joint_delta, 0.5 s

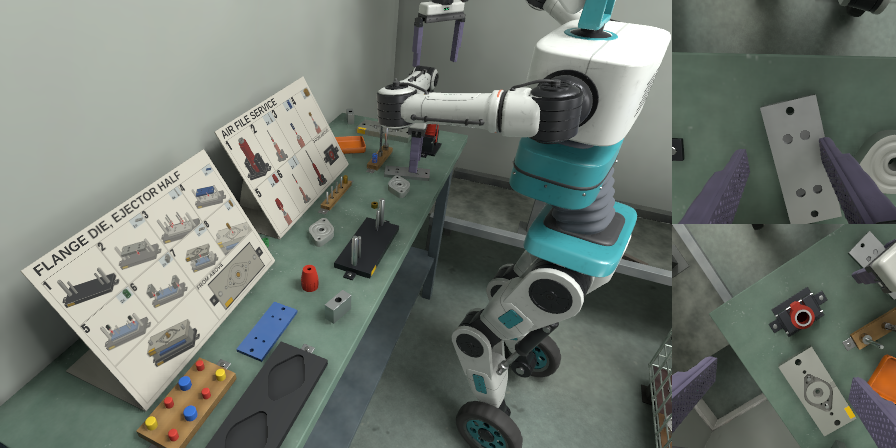R joints 111 36 -93 79 -75 102 -108, 520 -219 278, 0 0 -100, 47 88 0, 128. L joints 81 10 -94 86 81 -84 99, 444 -8 36, 0 0 -100, -38 93 0, 68. Torso joints 352. Base. Camera -125 1102 706, 50 -63 -59, -79 -62 -1

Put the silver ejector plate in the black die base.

R501499500499500501500500 L508527493513510509532500 T499 B500500500
